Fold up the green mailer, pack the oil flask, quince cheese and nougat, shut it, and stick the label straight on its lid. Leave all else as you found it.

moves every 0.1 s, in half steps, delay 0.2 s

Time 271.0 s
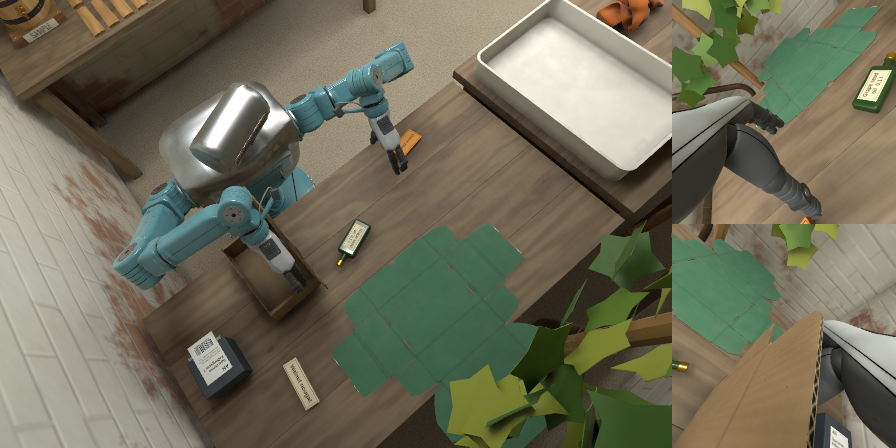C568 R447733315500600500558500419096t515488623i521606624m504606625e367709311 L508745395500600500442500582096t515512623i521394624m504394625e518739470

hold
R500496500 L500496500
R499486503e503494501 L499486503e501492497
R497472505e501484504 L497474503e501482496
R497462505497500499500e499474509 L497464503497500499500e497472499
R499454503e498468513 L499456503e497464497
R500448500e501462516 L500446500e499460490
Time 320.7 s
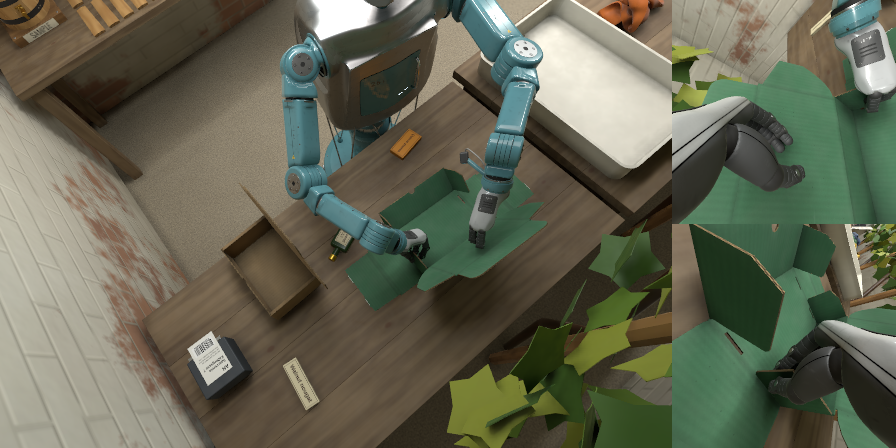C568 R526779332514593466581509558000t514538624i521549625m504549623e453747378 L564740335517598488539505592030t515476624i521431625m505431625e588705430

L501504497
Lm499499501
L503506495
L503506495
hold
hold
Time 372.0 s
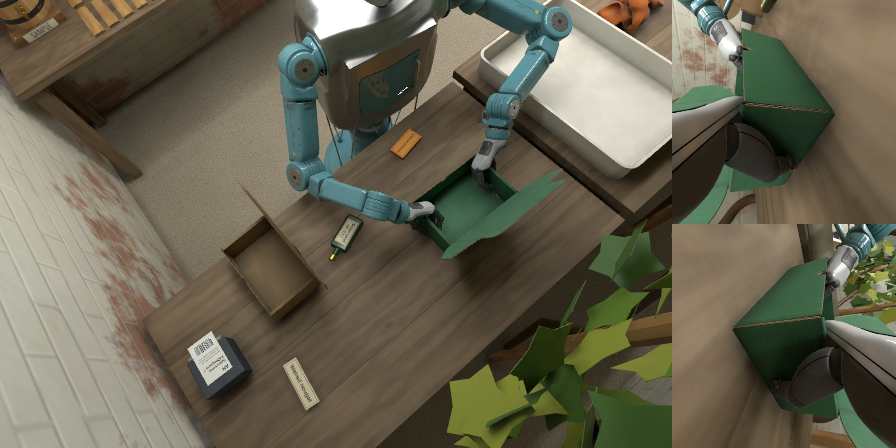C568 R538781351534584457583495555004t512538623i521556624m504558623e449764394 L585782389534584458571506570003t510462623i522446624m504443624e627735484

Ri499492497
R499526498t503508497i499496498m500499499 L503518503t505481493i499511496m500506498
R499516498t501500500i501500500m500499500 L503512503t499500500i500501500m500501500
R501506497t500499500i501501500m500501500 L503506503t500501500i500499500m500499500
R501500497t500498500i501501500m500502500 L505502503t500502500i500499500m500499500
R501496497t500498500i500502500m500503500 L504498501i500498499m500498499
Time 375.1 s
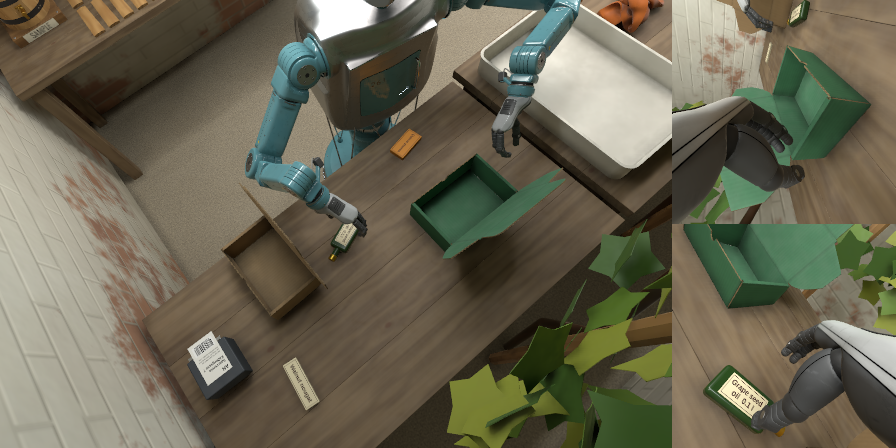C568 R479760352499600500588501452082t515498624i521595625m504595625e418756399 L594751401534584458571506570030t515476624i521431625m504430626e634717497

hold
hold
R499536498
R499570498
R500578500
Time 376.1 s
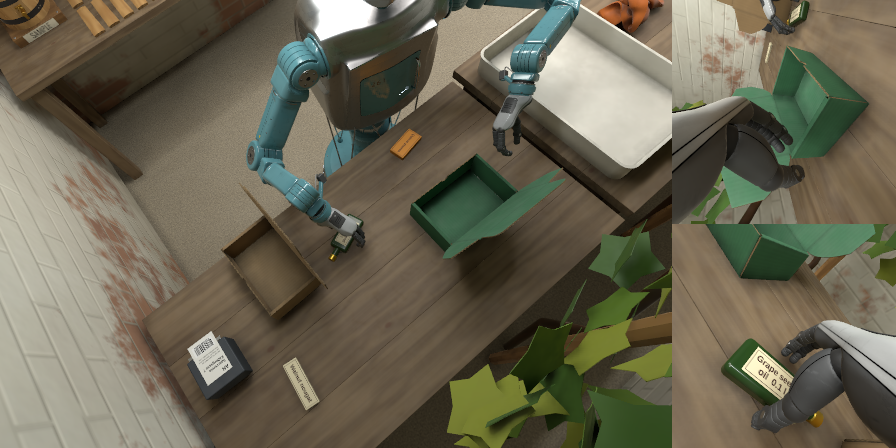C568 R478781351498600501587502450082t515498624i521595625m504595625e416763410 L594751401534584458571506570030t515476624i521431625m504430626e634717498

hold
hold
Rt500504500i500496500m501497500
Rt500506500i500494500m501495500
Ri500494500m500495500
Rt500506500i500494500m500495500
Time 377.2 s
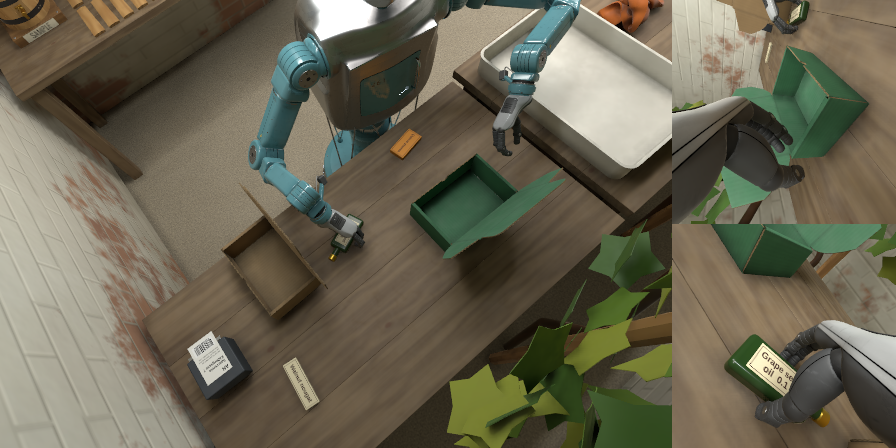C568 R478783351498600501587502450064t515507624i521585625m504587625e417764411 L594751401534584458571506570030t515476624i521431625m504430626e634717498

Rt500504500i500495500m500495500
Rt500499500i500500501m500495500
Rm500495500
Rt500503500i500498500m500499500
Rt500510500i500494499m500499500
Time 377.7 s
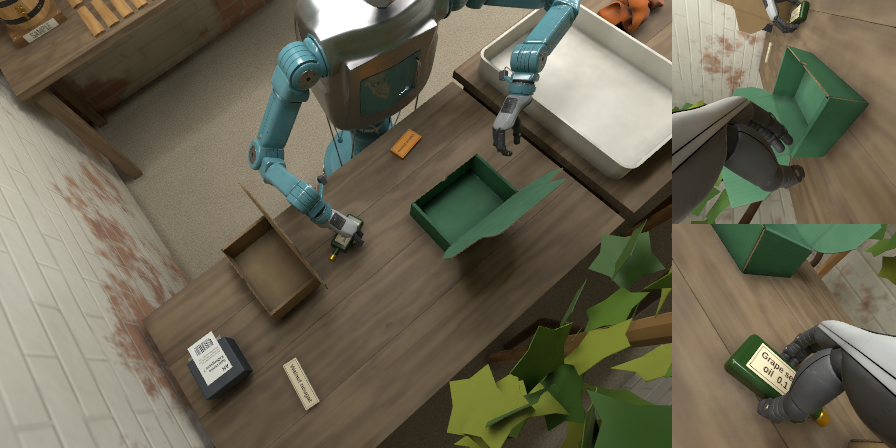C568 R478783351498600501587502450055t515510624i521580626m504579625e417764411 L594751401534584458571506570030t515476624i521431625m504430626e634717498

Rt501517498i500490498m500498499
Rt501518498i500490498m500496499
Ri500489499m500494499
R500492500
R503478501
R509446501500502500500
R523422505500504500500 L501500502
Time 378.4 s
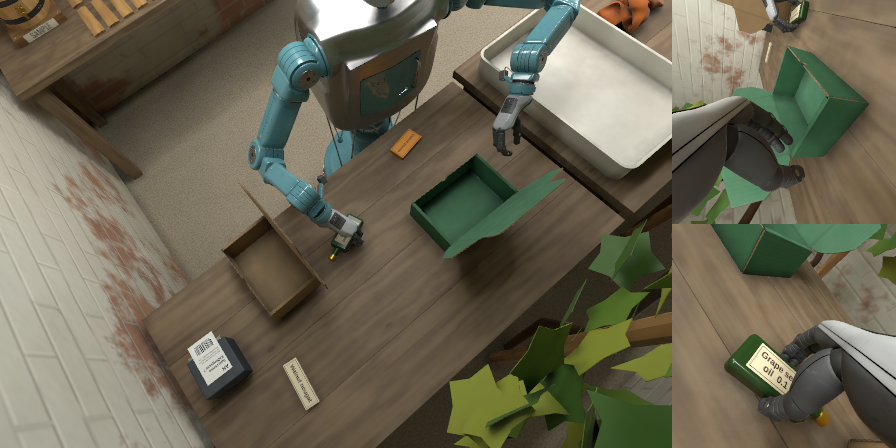C568 R478782351498600501587502450051t516513624i521579626m504579625e417764411 L594751401534584458571506570030t515476624i521431625m504430626e634717498

R552426510500506500500
R579446516500510500500
R593462520500512500500e574504455
R598468523499512498500e584506460
R598470523499512498500e576494456
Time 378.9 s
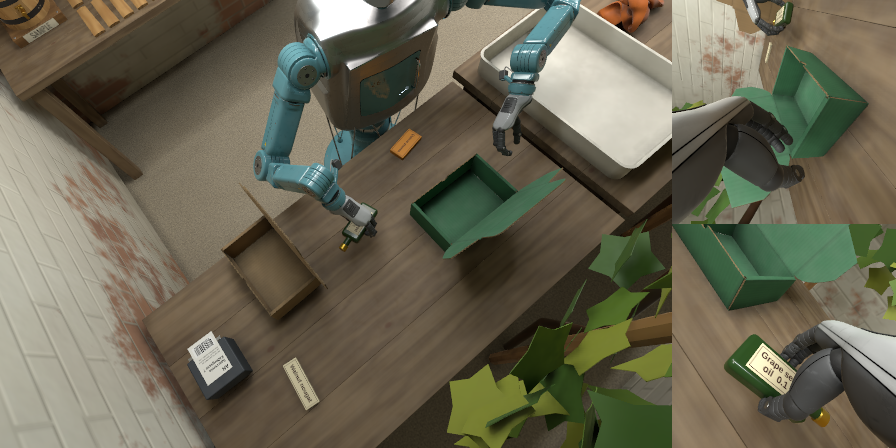C568 R491766354498600501584502445051t516513624i521579626m504579625e423761400 L594751402534584458571506570030t515476624i521431625m504430626e634717498

R598472523500512500500e568478451
R598472523500514500500e566468449
R598472523499514498500e574470457
R597472521499512498500e580466461
R597472521499512498500e587468472
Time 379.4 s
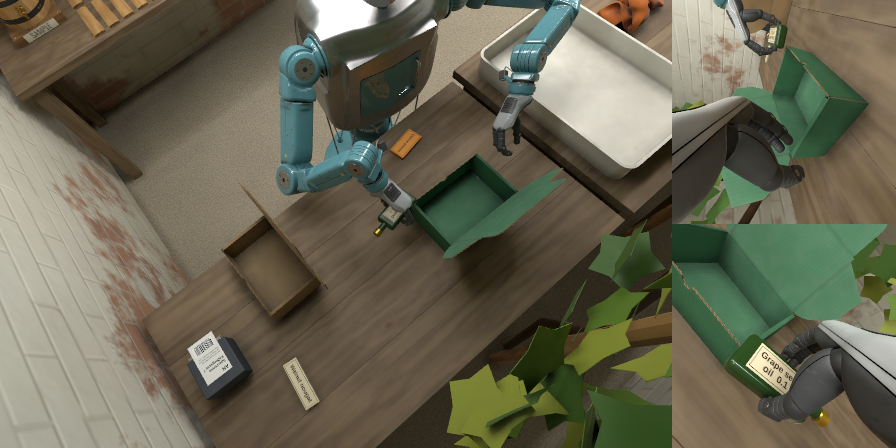C568 R517759360498600501576502435051t516513624i521579626m504579625e443757387 L594751402534584458571506570030t515476624i521431625m504430626e634717498

R597470521499512498500e598472485
R598472523502512499500e602474496
R598472523500512500500e593460495
R598474523499512498500e578442487
R595484522499512498500e564434483 L500500500
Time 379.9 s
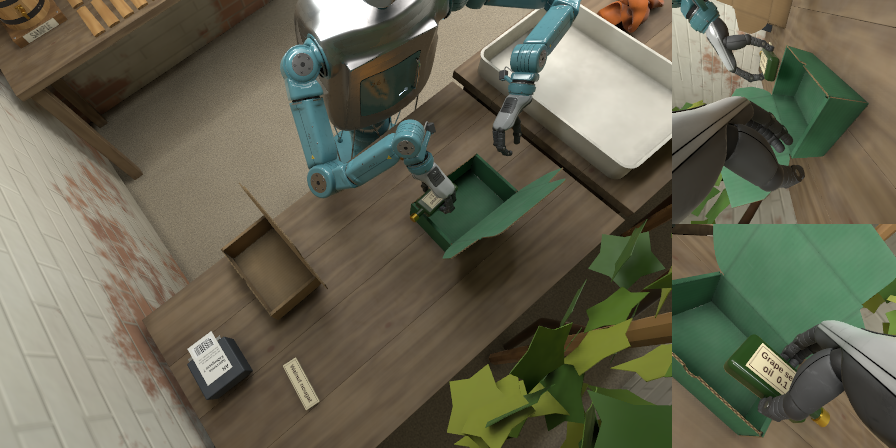C568 R543751366498600502568503427051t516513624i521579626m504579625e468749381 L594751401534584458571506570030t515476624i521431625m504430626e634717498

R587498520499512498500e553438489
R552516512e524460490
R518528505e495484491
R499524498e487498494
R497508499502500499500
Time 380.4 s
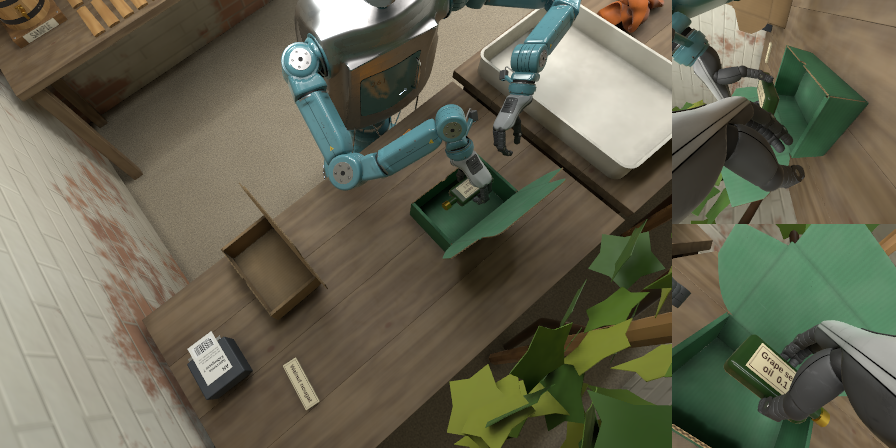C568 R564751370499600501561502421051t516513624i521579626m504579625e484734378 L594751402534584458571506570030t515476624i521431625m504430626e634717498

hold
hold
R500536500e485500494
R502572499e478514497
R500588500e479532507
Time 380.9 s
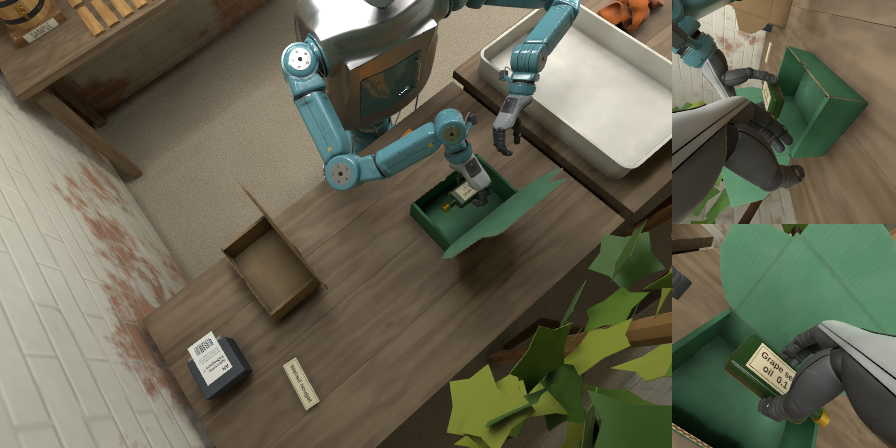C568 R564754370499600502561502421051t516513624i521579626m504579625e482734377 L594751401534584458571506570030t515476624i521431625m504430626e634717498

R501586502e483540514
R501578502e485536513
R500566500
R500548500
R498530501
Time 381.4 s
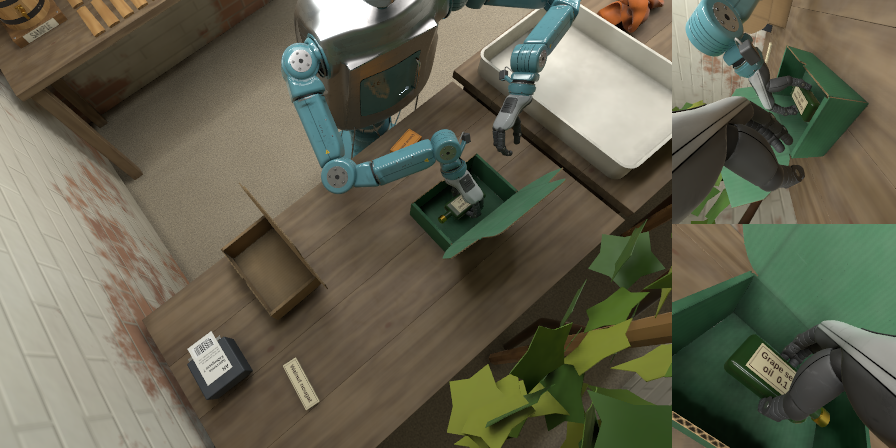C568 R564776370499600502561502421051t516513624i521579626m504579625e478741379 L594751401534584458571506570030t515476624i521431625m504430626e634717498

R498514501
R500504500
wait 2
Rt500509499i499494499m500497499 Lt500506500i500494500m500494499
Rt501500500i500500501m500499500 Lt500511500i500489500m500489499
R500498500t500499500i500501500m500501500 Lt500516500i500484500m500484500
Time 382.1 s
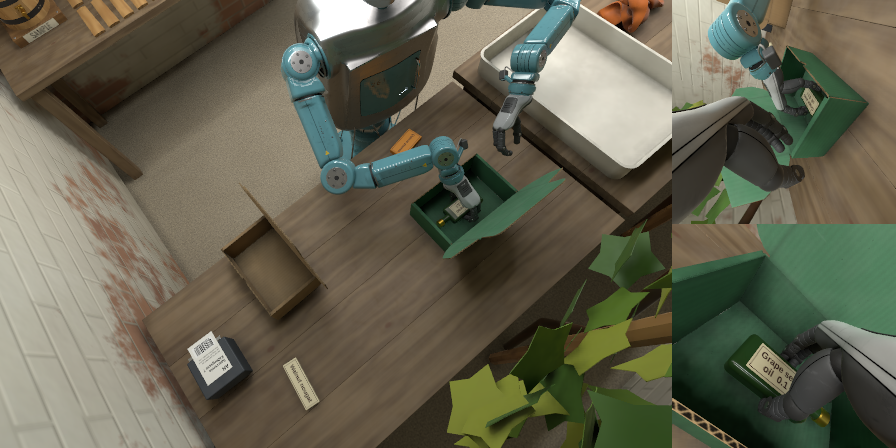C568 R564782370499600502561502421051t516513624i521579626m504579625e476745381 L594751402534584458571506570030t515476624i521431625m504430626e634717498

R500496500t500499500i500502500m500502500 Lt500518500i500482500m500482500
R500492500t500498500i500502499m500503500 Lt500515500i500486500m500486500
R500484500t500498500i500503500m500503500 L499500503500498500500
R500452500t500493500i500507500m500507500 L489500512504488507500
R500416500t500496500 L478500524509478516500
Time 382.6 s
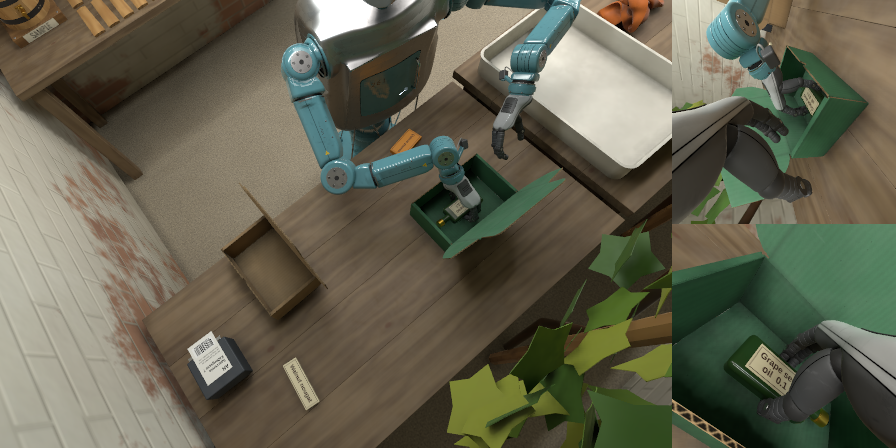C568 R564781370499600502561502421056t515510624i521581626m504581625e477745380 L594751401534584458571506570070t515496624i521410626m504410625e634717498

R497398499497500499500m500504500e515452480 L470500524511474520500
R492398496e510450478 L467502521513472519500
R482402491495500497500e499454477 L464506514513472519500
R472404486492498494500 L464506505511472520500
R463406483489498491500 L461508502511474520500
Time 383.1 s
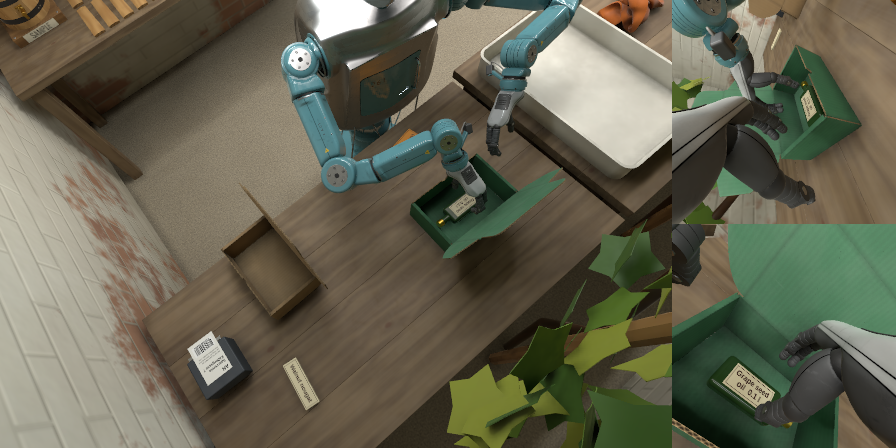C568 R563761370500600501561501421067t515506624i521588626m504588625e479736376 L588752407530591471556508582078t515500624i521407625m504407625e634718495

R453410479488498489500 L460510500513474519500
R451414478486498490500 L460510498513472519500
R455420479486498490500 L461510496513472519500
R472450486492498494500 L460510494511472520500e485510452
L460512494511472520500
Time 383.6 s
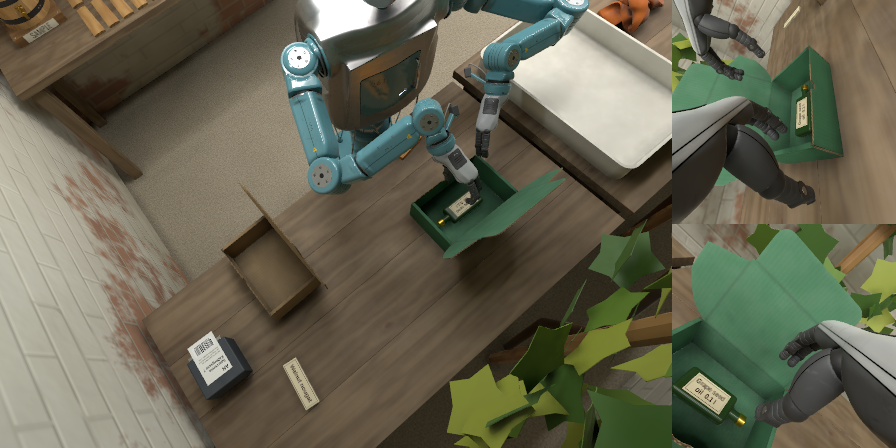C568 R553736365508599490562487423067t515506624i521588626m504588625e472726371 L578754408518597487532507595078t515500624i521407625m504407625e632722484

R500498500 L461512496511474520500
L463512497513476519500
L476506497508484512500
hold
hold
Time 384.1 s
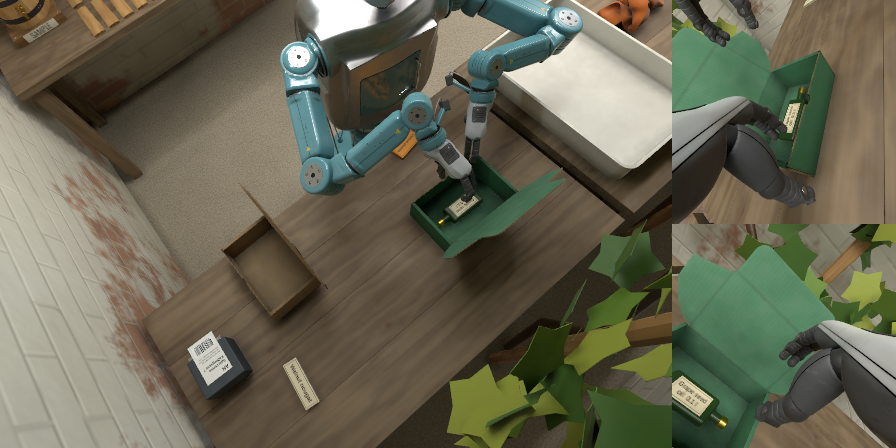C568 R549729363511599487563483424067t515506624i521588626m504588625e469724369 L566757408502600500507500600078t515500624i521407625m504407625e627726472

hold
hold
hold
L500498500
hold
hold
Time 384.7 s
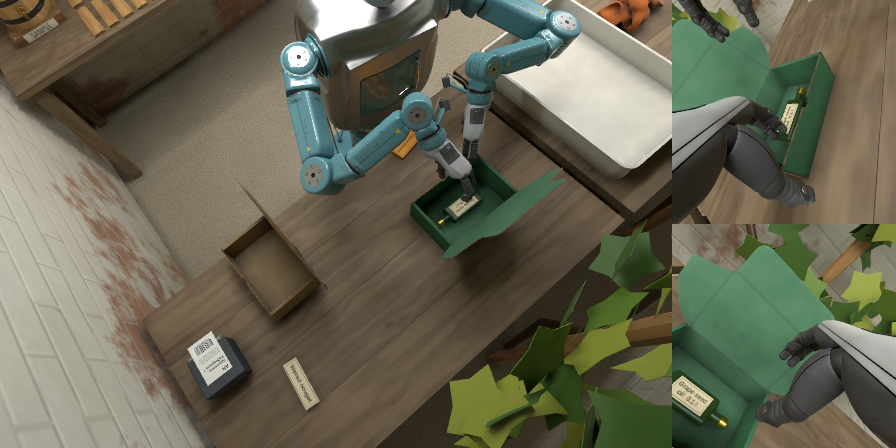C568 R549729363511599487563483424067t515506624i521588626m504588625e469724369 L565757408500600502504498600078t515500624i521407625m504407625e626726471

hold
R500494500 L500494500
R500480500e506496511 L500482500e491504505
R499462503e509488522 L499464503497500499500e482498510
R497450503e511478526 L499450503e478486511
R499446503e512472523 L498444501e479480507
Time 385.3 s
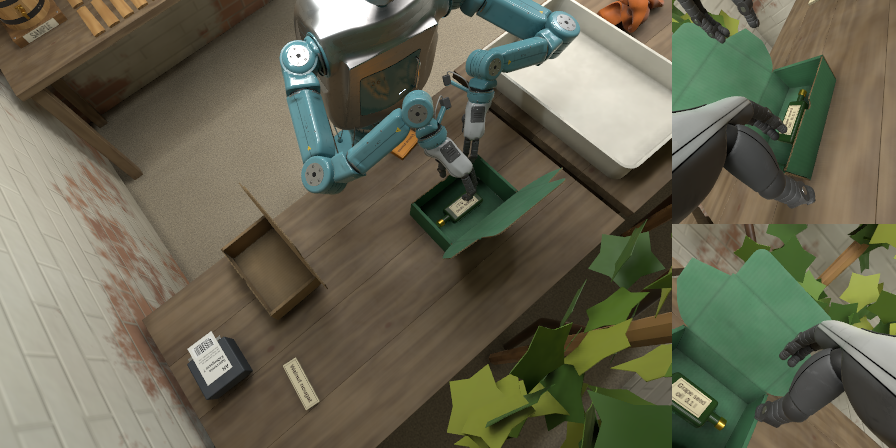C568 R550726363511598487563483424067t515506624i521588626m504588625e469723370 L565754407500600501504499600078t515500624i521407625m504407625e625726471

R501450497e511470522 L502450499e481478506
R501458497e507472521 L500458500e484476509
R500462500e505474522 L500462500e484476509
R500468500e506478523 L499468498e482480510
R501482497e504488524 L501480497501500502500e481488513
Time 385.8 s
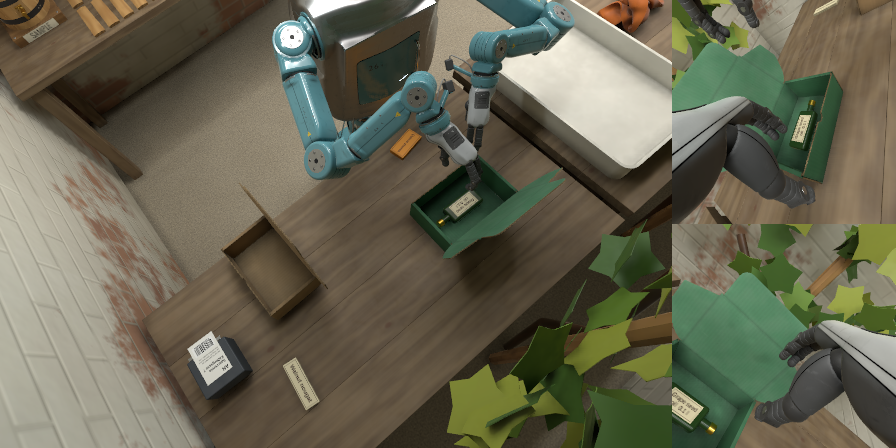C568 R549713363511599487563483424067t515506624i521588626m504588625e472716376 L565741408501600501504499600078t515500624i521407625m504407625e620721473

Re506502517 Le486502509
hold
L500502500
hold
hold
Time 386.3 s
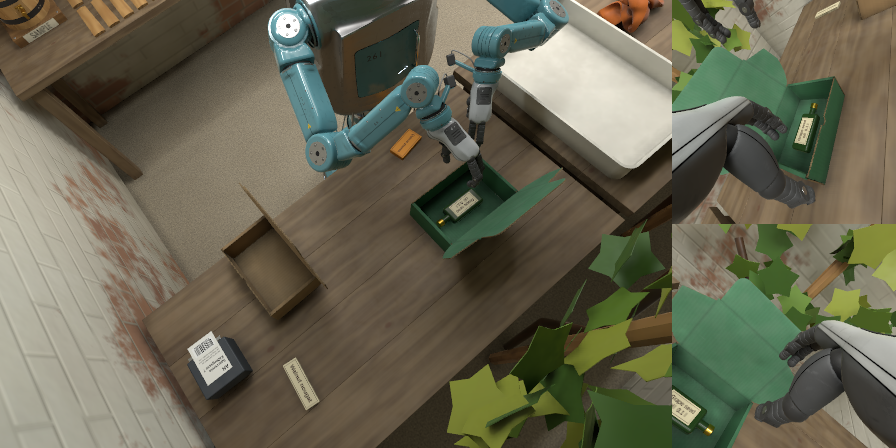C568 R549710363511599487563483424067t515506624i521588626m504588625e474714381 L565738407500600501504499600078t515500624i521407625m504407625e617719476

B499498502
B496492508
B491482519
B486471530
B482461540
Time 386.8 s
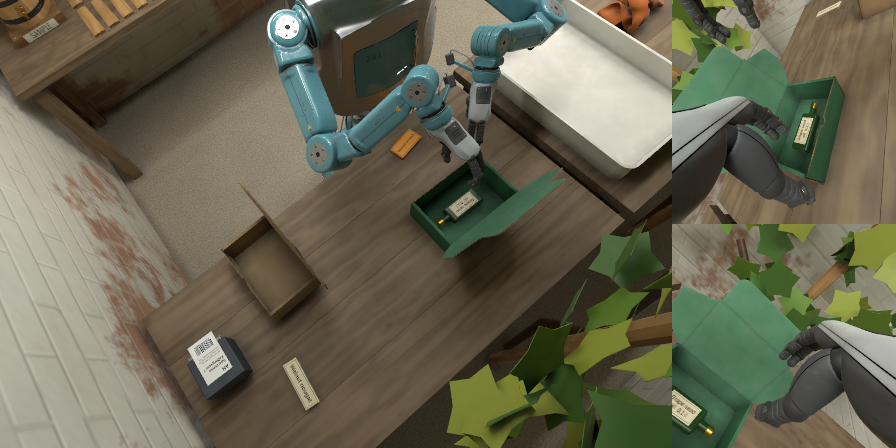C568 R550710364511599487564483425067t515506624i521588626m504588625e473714381 L565738409499600501503499600078t515500624i521407625m504407625e615719477

R497500499 B479453547
B477447553
L500500500502500499500 B476443558
B475441560
L499500498 B475442559
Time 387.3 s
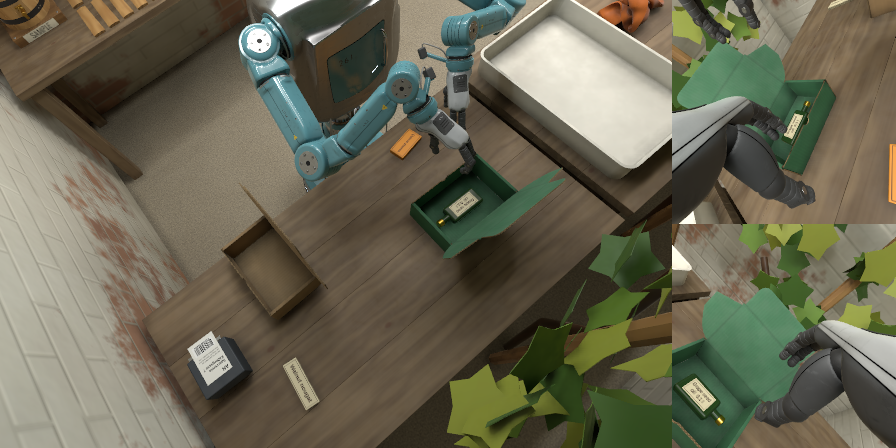C568 R544709372513599489576483437067t515506624i521588626m504588625e467713376 L551737418499600501485499599078t515500624i521407625m504407625e592719493

B476445556
B479450552
B481456545
B484465536
B488475526
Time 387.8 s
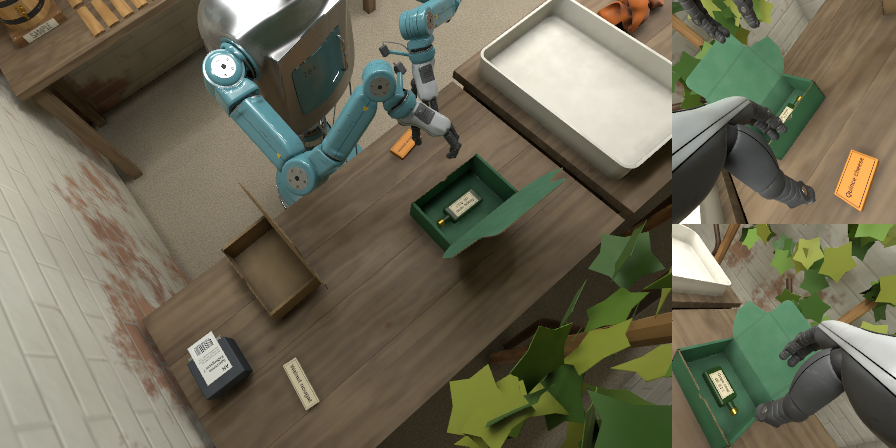C568 R536709380515599492587483455067t515506624i521588626m504588625e460713367 L533737427499600501465499593078t515500624i521407625m504407625e556719509

B493485516
hold
hold
hold
hold
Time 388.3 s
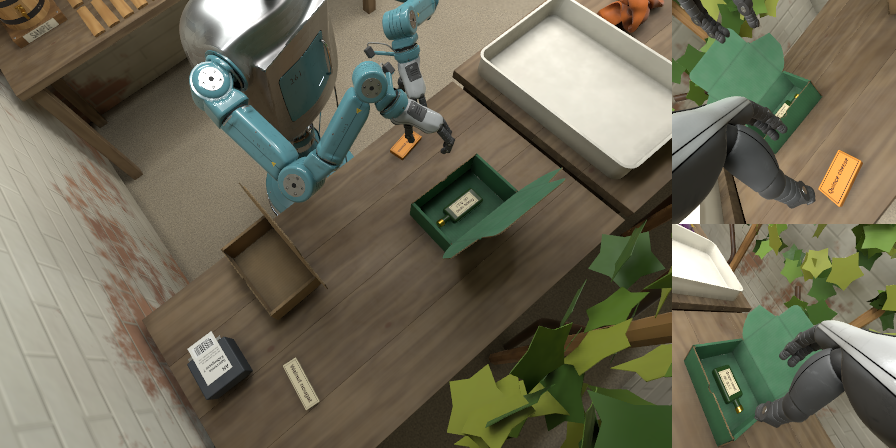C568 R533709382516598493590483461067t515506624i521588626m504588625e457714363 L526737429499600501458499591078t515500624i521407625m504407625e541719513

hold
hold
hold
L499540498500484500500
L499582496500470500500
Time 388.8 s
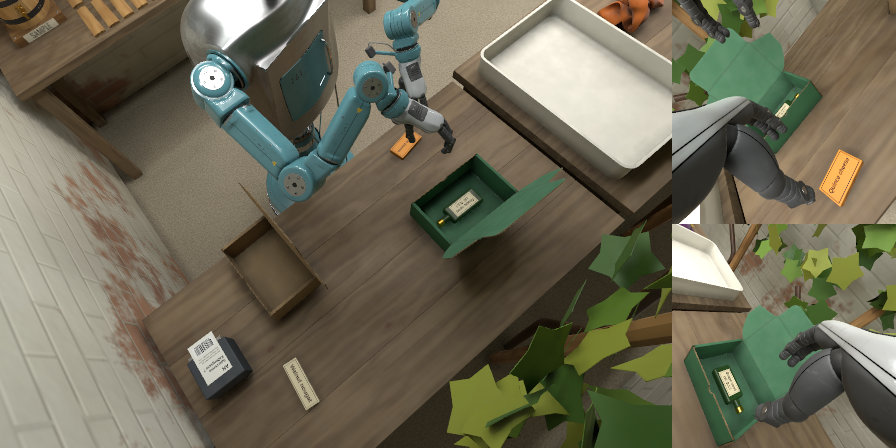C568 R533709382516599493590483461067t515506624i521588626m504588625e458714363 L527737429499600501458499591078t515500624i521407625m504407625e542719512

L497600497500464500500
L497598497500464500500
L497600497500464500500
L497600497500468500500
L499598496499476498500e467538502
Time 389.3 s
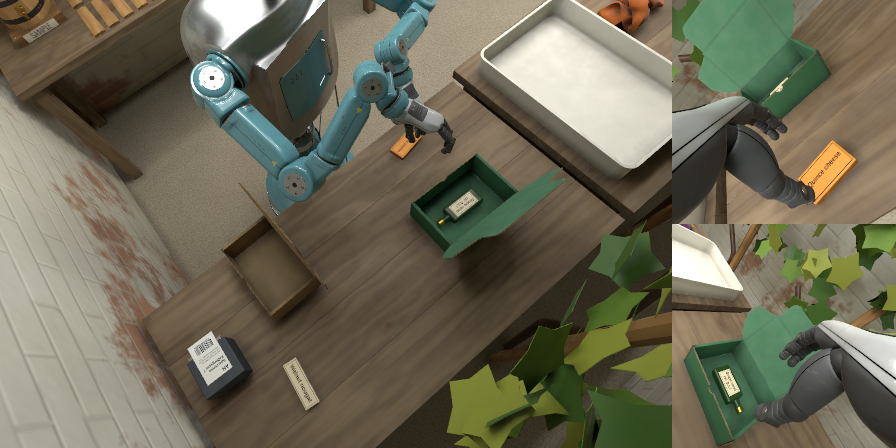C568 R533709382516599493590483461067t515506624i521588626m504588625e457714363 L526759428498600501435498576078t515500624i521407625m504407625e535729513

L499590498499486498500e474528504
L500568500500494500500
L500544500
L500520500
hold
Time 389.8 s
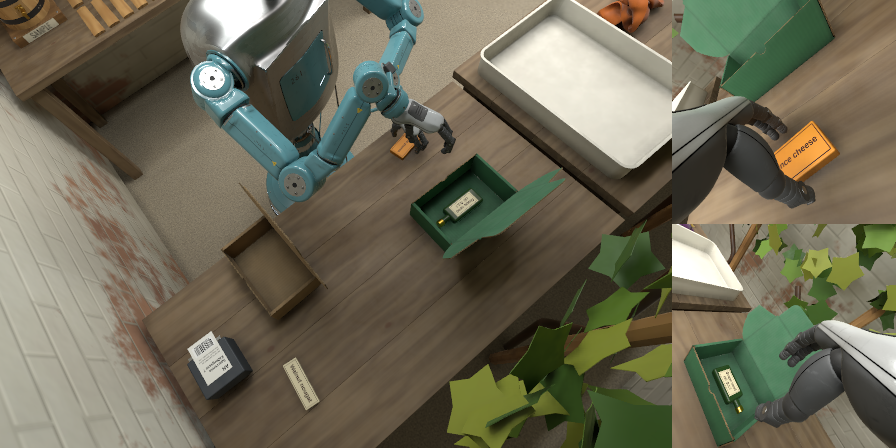C568 R533709382516599493590483461067t515506624i521588626m504588625e458714363 L526782427498600501424498565078t515500624i521407625m504407625e527739514

hold
R504490499 Lt501496500i500503500m500503500
R508478498e506474494 Lt501494500i500505500m500505500
R510472497e504464486 L500492500m500505500
R510472497e505466490 L500480500t500494500i500505500m500505500
R509472495 L507452502t500494500i500505500m500505500
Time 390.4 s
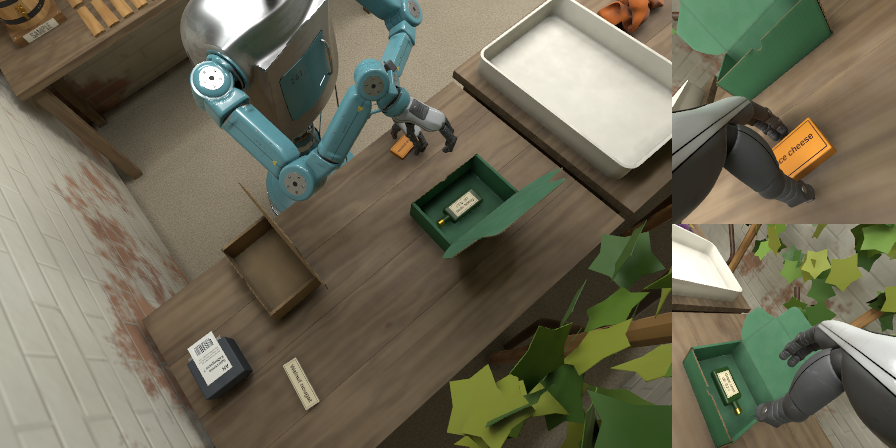C568 R534707382516599493590483461067t515506624i521588626m504588625e458711363 L526783427498600501424498565073t515497624i521409625m504409625e526740514

R510472497 L518426505i500505500m500505500
R508472498e507470496 L544428513t500495500i500505500m500505500
R508472498e503462489 L568446520t500495500i500505500m500505500
R510472497e504466492 L581460524500502500500i500505500m500505500
R509472495 L588468524t500496500i500505500m500505500
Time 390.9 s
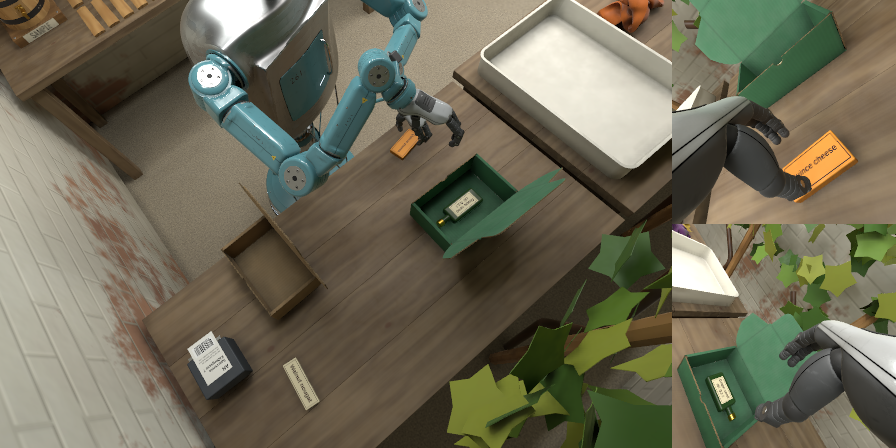C568 R536700381516599493590483461067t515506624i521588626m504588625e460703361 L531770429499600501424498565058t515490624i521417625m504417625e531735514

R510472497 L588470526t500496500i500505500m500505500
R510472497e504470499 L588470526t500496500i500505500m500505500
R510472497e500462494 L588470526t500496500i500505500m500505500
R509472495e501466497 L588470524500502500500t500496500i500505500m500505500
R509472495 L588472524t500496500i500505500m500505500
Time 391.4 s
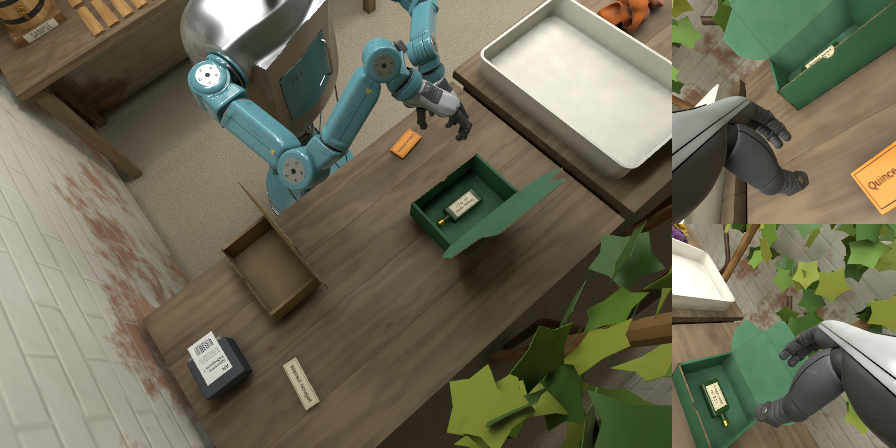C568 R539692380516599493590483461067t515506624i521588626m504588625e462695361 L553761435498600501424498566044t516484624i521424625m504424625e537725523

R508474498 L583472523t500496500i500505500m500505500
R504484499 L552484517t500496500i500505500m500505500
R502494499 Lt500496500i500505500m500505500
R500500500 L500500500t500496500i500505500m500505500
Lt500496500i500505500m500505500
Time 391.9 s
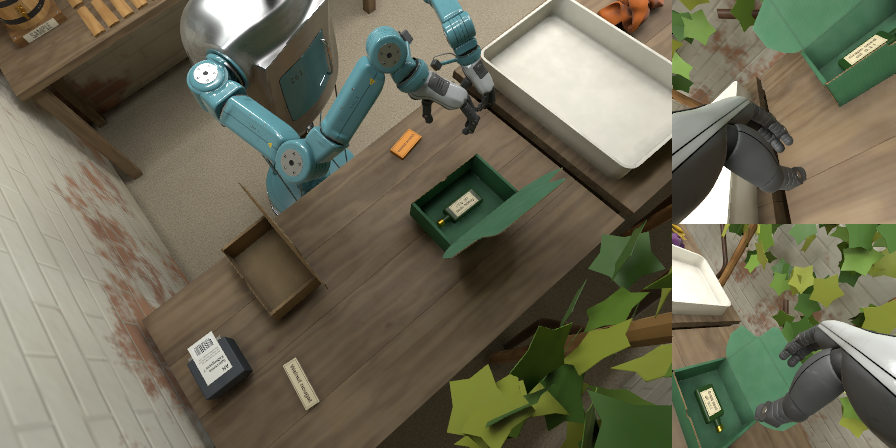C568 R541686379516599493590483461067t515506624i521588626m504588625e463688361 L574754441498600501425498566031t516478624i521432625m504432625e540718527

Lt499496500i500506500m500505500
Lt499496500i500506500m500505500
Lt500496500i500506500m500505500
Lt500495500i500506500m500505500
Lt500495500i500506500m500505500
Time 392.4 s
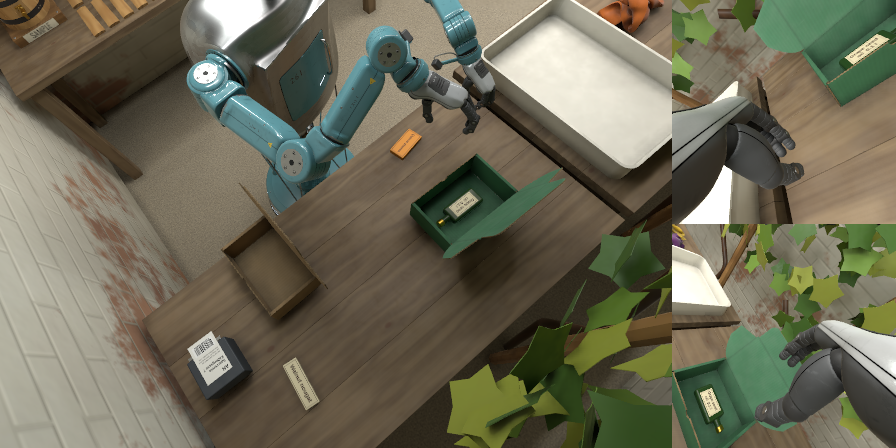C568 R541686379516599493590483461067t515506624i521588626m504588625e463688361 L574754441498600501425498566018t515473624i521440626m504439625e540718527

Lt500495500i500506500m500505500
Lt500495500i500505500m500505500
Lt500495500m500505500
L486504496t500503500i500489500m500491500
L461512490t500510500i500488499m500485500
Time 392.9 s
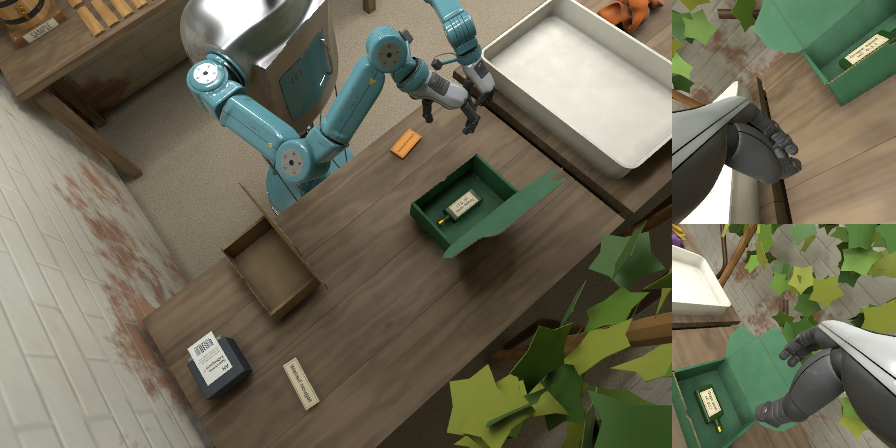C568 R541686379516599493590483461067t515506624i521588626m504588625e463688361 L574754441498600501425498566004t515466624i521448626m504446625e540718527

L442518483t500516500i500479500m500484500
L437520481t500519500i500478500m500483500e495516491
L438520482t500519500i500478500m500481500e496516489
L438520482500498500500t500519500i500480499m500480500e493520485
L438520482t500516500i500484500m500481500
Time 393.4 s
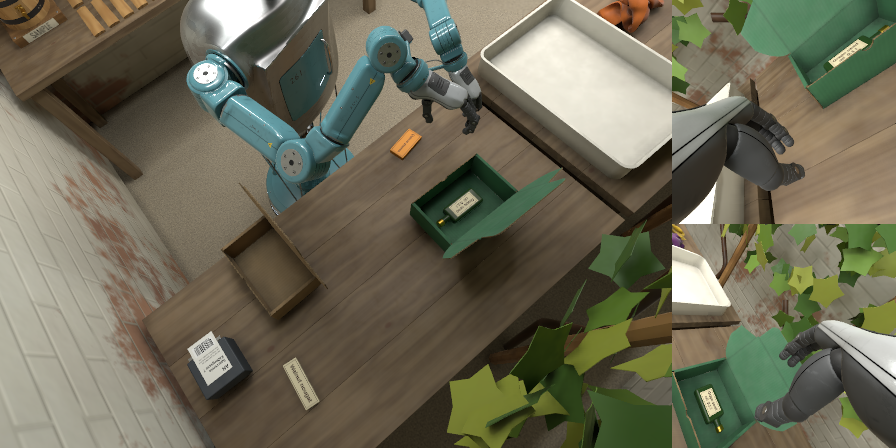C568 R541686379516599493590483461067t515506624i521588626m504588625e463688361 L564757438499600501425498566032t515478625i521429626m504431625e539721526

L438520482i500490500
L438522482
L439520482
L438520482
L437520481500498500500
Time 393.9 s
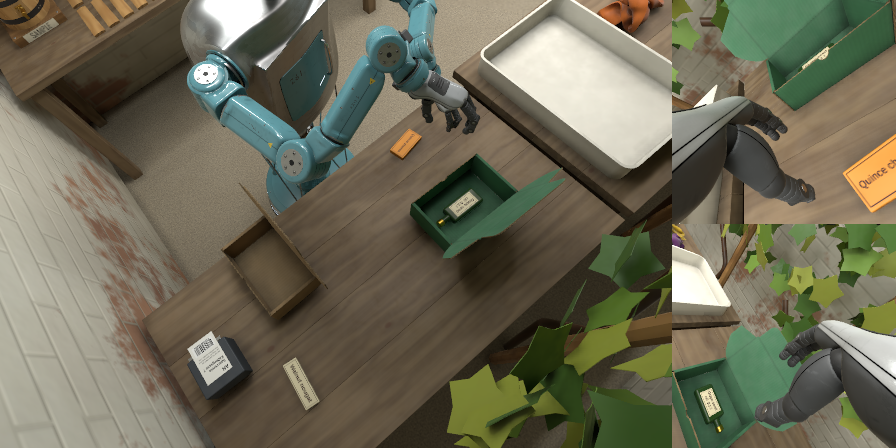C568 R541686379516599493590483461067t515506624i521588626m504588625e463688361 L547763433499600501424499565077t515499625i521407626m504407626e536727521

L439524482
L442530483
L451540486
L468552492
L484554495e485514501
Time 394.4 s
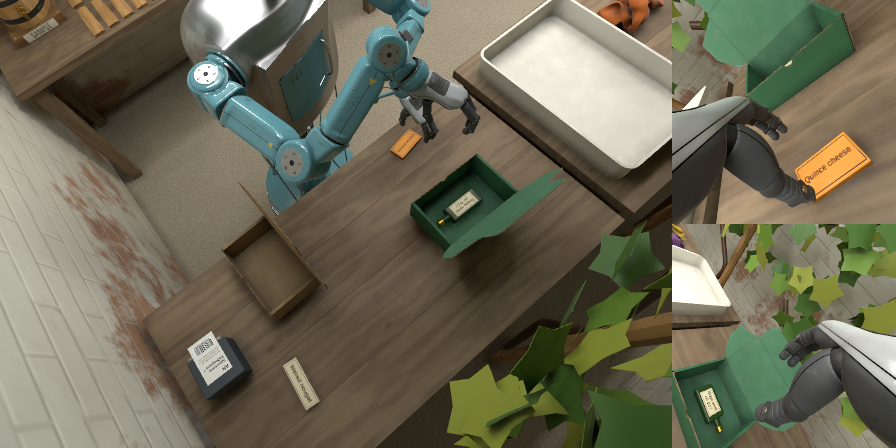C568 R541686379516599493590483461067t515506624i521588626m504588625e463688361 L531769429499600501424499565078t515500625i521407626m504407625e531735514

L493546498
L498534501
L501526502
L502516499
L500508500
